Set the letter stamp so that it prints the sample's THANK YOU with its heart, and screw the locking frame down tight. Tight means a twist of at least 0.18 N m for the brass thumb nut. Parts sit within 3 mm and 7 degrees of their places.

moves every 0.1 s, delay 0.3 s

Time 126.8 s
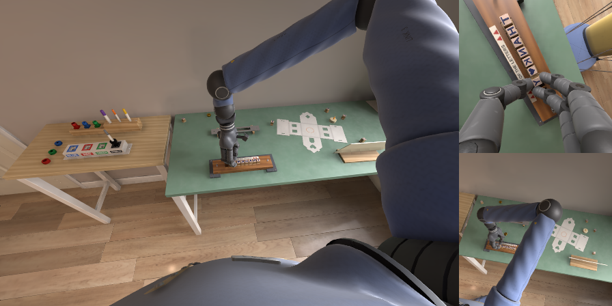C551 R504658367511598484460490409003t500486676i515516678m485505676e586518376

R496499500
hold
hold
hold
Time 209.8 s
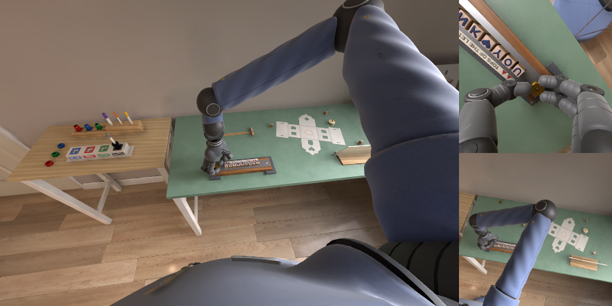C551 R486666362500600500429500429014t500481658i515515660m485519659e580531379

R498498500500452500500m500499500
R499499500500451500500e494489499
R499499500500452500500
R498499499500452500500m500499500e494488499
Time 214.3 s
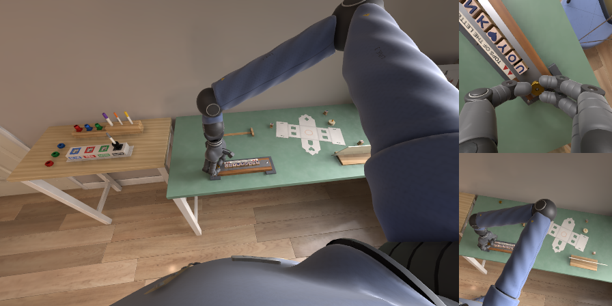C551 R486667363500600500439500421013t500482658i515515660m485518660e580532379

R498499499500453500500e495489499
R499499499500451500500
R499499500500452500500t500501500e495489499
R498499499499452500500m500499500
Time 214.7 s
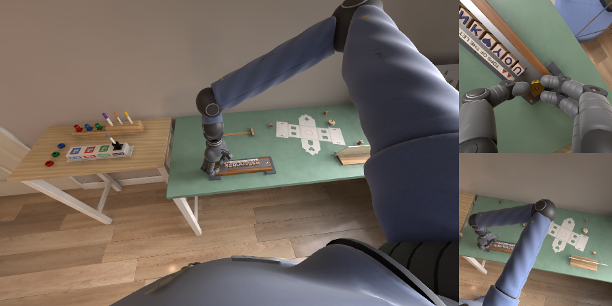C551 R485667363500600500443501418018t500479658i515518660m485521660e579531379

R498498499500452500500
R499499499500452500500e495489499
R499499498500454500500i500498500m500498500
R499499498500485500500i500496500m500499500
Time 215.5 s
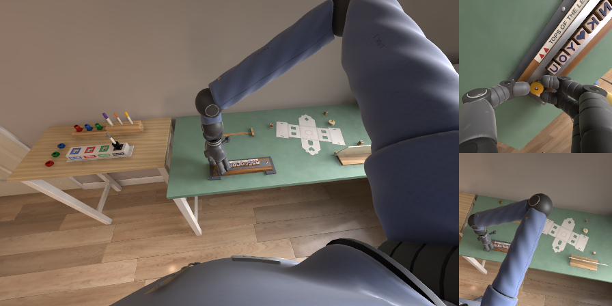C551 R485667363500600500562500422017t500479658i515517660m485519660e574523379

R499499498501549500500t500514492i500491495m500487494
R499498499501549499500t500512493m500488494e507513501
R499499499500548499500t500505497i500496498m500494497
R498499499500547500500t500499500i500501500m500499500e505511500
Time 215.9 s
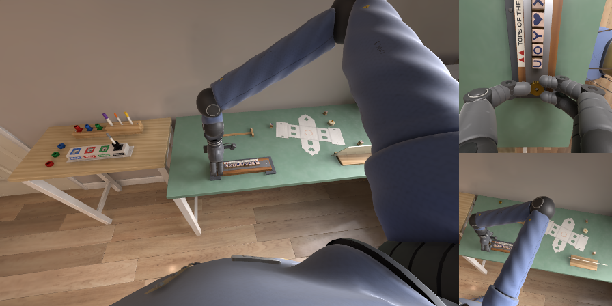C551 R485668363500600500498500400014t500481658i515515659m485519660e577528379

R498498499501538500500t500498500i500502500m500502500
R498498500501503500500t500498500m500503500
R498499501500469500500i500502500
R498499500500455500500e495490499
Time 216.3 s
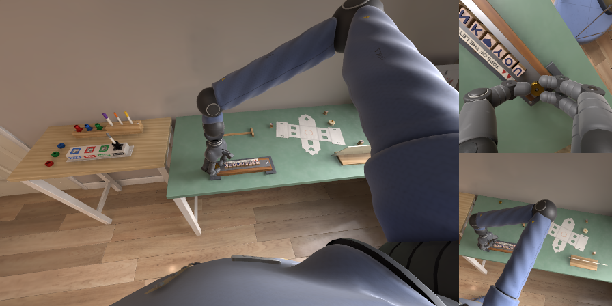C551 R486667362500600500431500427014t500481657i515515659m485519660e580532379

R498499500500452500500m500499500
R498498500500451500500
R499499499500451500500e493488499
R499499499500452500500
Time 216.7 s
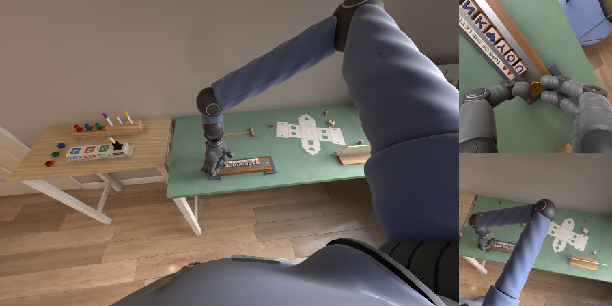C551 R485667363500600500453500412018t500479658i515518659m485522660e579530379

R498498499500452500500
R499499498500452500500e495490499
R499499499500470500500t500505501i500500501m500495500
R499498499500509500500t500500501
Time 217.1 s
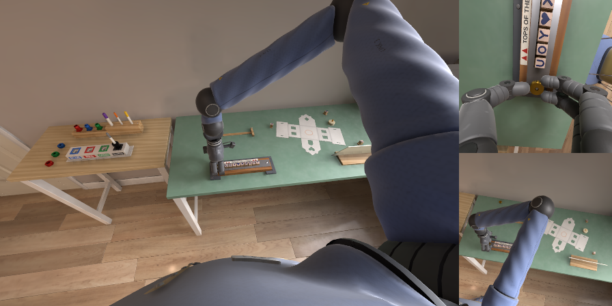C551 R485667363500600500525500403018t500479657i515518659m485520660e575525379

R500499499500538500500e509512501
R501500499500548500500t500504498i500496498m500497498
R500499499501549500500t500511494i500492496m500493496e508512501
R500499499500549500500t500515492i500489494m500490494
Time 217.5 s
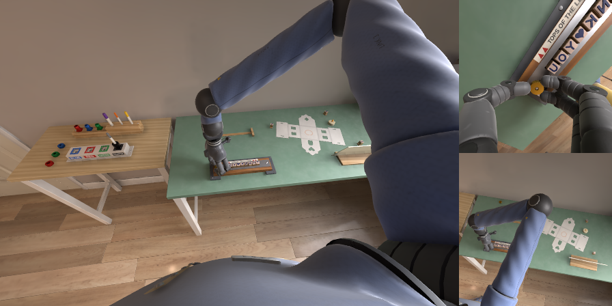C551 R485667363500600500556500417016t500480659i515518660m485518660e574523379

R500498499500548500500m500490494
R500498499500548499500t500508496i500493497m500493497e507513501
R499499498500547499500t500501499i500498499m500498499
R499498498501545500500t500498500i500501500m500501500e505511500
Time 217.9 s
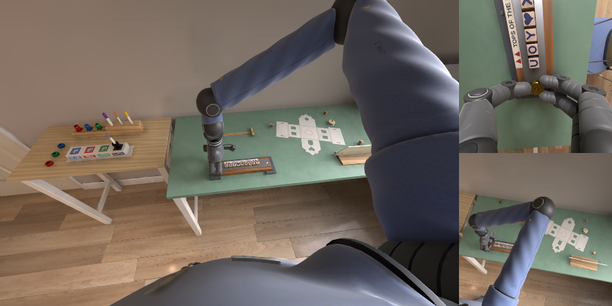C551 R485667363500600500486500401013t500481657i515516659m485518660e578528379

R499498499501518500500t500497500i500502500m500502500
R499499500500480500500
R499499500500459500500e496492499
R499499499500453500500
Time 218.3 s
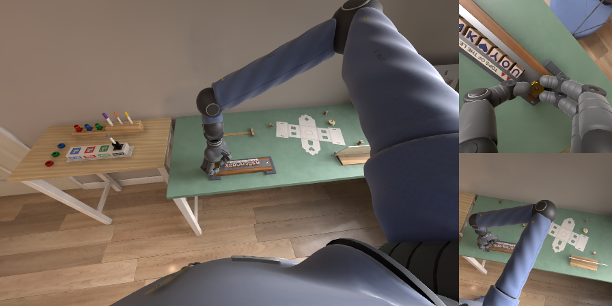C551 R486667362500600500424500435015t500480658i515517660m485518660e580533379

R498499499500452500500t500501500e494489499
R498499499500452500500
R499499499500451500500e494488499
R499498499500452500500
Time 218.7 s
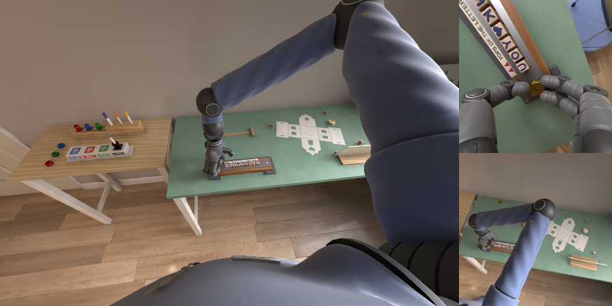C551 R486667363500600500463500407019t500478658i515519660m485520660e579530379

R498498499500452500500
R498499499500458500500t500500501i500496501e496492499
R499499499500492500500
R500499499500530500500i500495500e507508501
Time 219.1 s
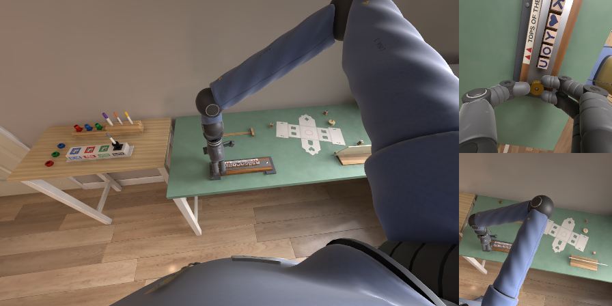C551 R485667363500600500536500407018t500479658i515519660m485520660e575524379

R501499499500546500500t500503498i500498498m500497498
R500499499500548500500t500509495i500495496m500492496
R499499499500549500500t500514492i500492494m500488494e508514501
R499499499500549500500t500514493i500491495m500488495
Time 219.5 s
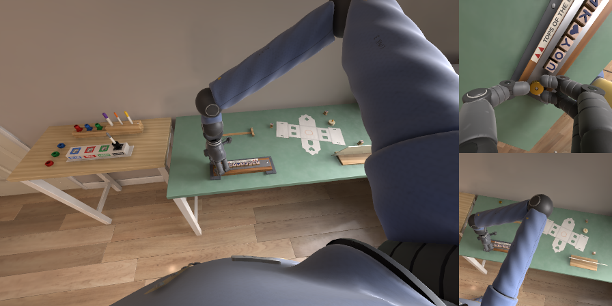C551 R485667363500600500547500412017t500479659i515515661m485520660e575523379

R499499499501548499500m500487494
R499499499501547499500i500490495m500486494e505511501
R499499499500546499500
R499499499500531500500
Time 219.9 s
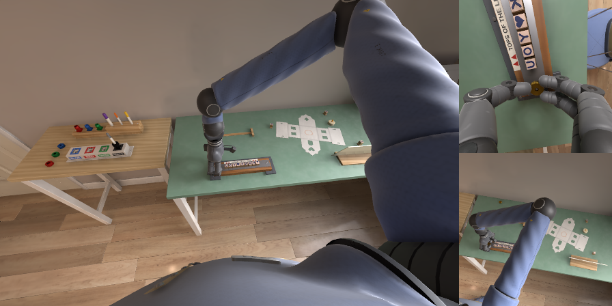C551 R486667363500600500475500403014t500481657i515515659m485520660e579530379

R499499500500512500500
hold
R498499500501500499500
hold
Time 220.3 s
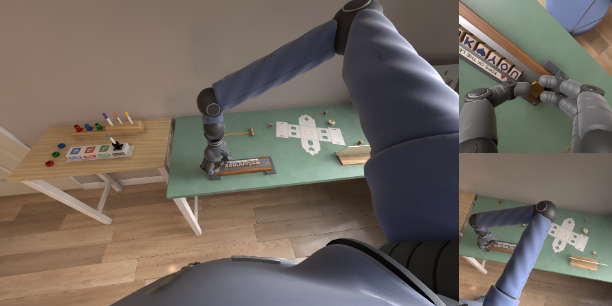C551 R486667362500600500423500436013t500482658i515515660m485520660e581534380

hold
R499499500500504500500t500511494i500492495m500488494
R499499499500505500500t500505498i500496498m500495498
R499499500500486499500t500499500i500501500m500501500e497495500
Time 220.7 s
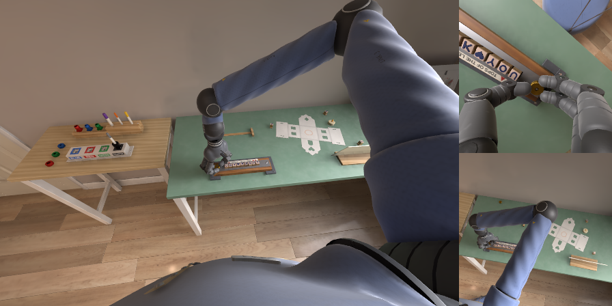C551 R486667362500600500422500438013t500482658i515515660m485519660e581534380

R498499500500465499500t500498500i500502500m500502500
R498499500500455500500t500497500i500502500m500503500e493490499
R498499499500452500500m500502500
R498499499500451500500m500499500
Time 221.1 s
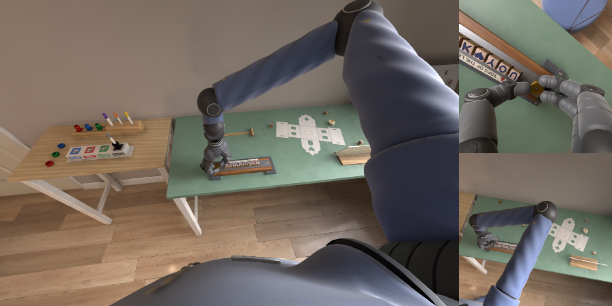C551 R486667362500600500425500434014t500481658i515515660m485520660e580533379

R499499499500451500500e494489499
R499499499500452500500m500499500
R498498499500452500500e495488499
R498499499500452500500
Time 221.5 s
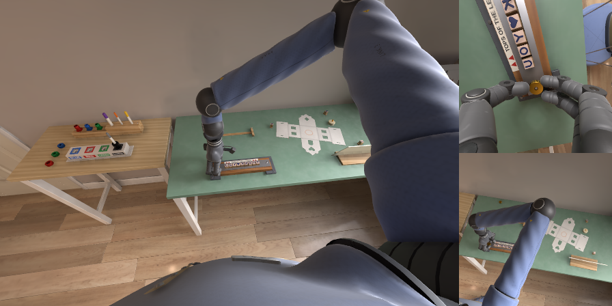C551 R485667363500600500487500401019t500478658i515518660m485522660e578528379

R499499499500467500500t500505501i500495500m500495500
R500499499500505500500e503501500
R500499499500536500500t500500501i500501500m500495500e508509501
R500499499500547500500t500502498i500498498m500499499
